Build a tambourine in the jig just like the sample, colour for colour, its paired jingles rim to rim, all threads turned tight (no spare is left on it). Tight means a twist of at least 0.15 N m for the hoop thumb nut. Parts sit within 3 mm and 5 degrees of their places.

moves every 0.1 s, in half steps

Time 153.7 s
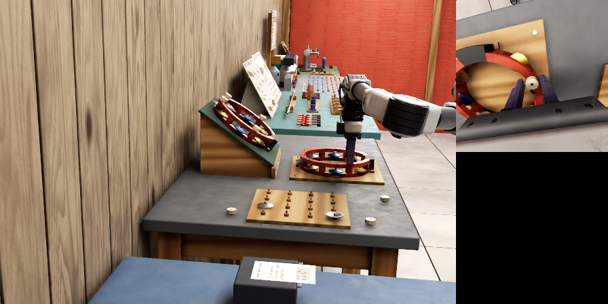C514 R597615671500600500499500400033e609562582

R500500500500388498500
R500500500502388498500
R500500500502388500500
R500500500500388500500
R500500500500388500500
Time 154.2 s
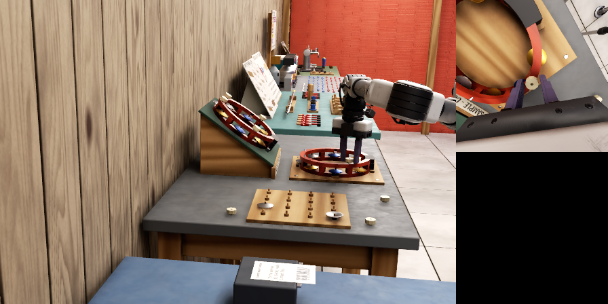C514 R597615671500600500586500449033e611553582

R500500502502386500500
R500500500502386500500
R500500500502388500500
R500498500502388500500e508478501
R500498500502388498500e500500500
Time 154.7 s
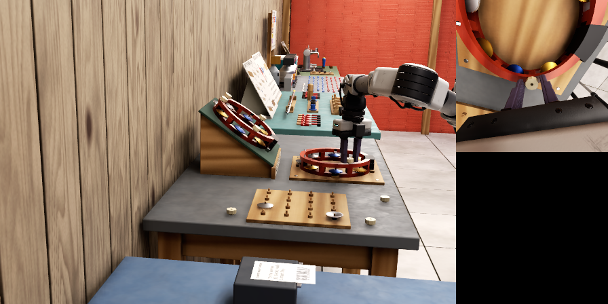C514 R597615672500600500587500549033e613545583

R500500500500388498500e498498502
R500500500500388500500e496510500
R500500500500388500500
R500500500502388500500e502498500
R500500500502386500500e500506498
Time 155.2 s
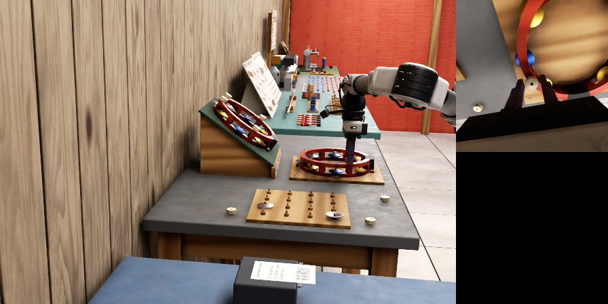C514 R597615671500600500501500600033e613545583

R500500500500386500500
R500500500500388498500e498500500
R500498500500388500500e496508500
R500500500502388500500
R500500500502412500500
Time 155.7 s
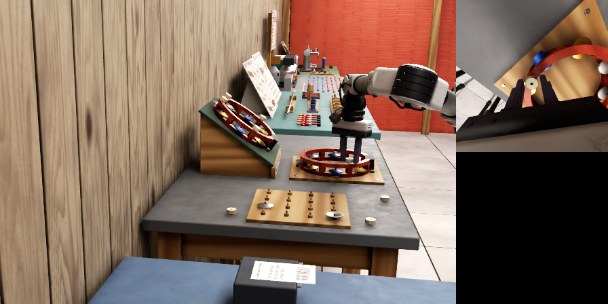C514 R597615672500600500414500551033e613544583

R502500500500456500500
hold
hold
R498500500500502500468
hold
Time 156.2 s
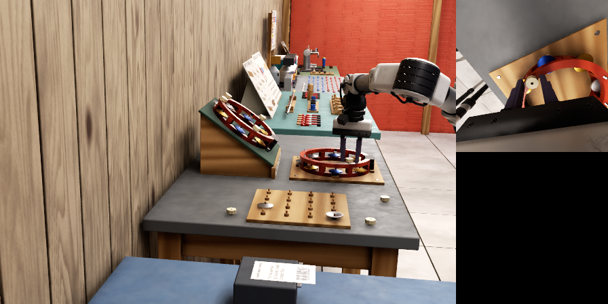C514 R597615672500600500406500534033e614542584

R500500500
hold
hold
hold
R500500500500524500500
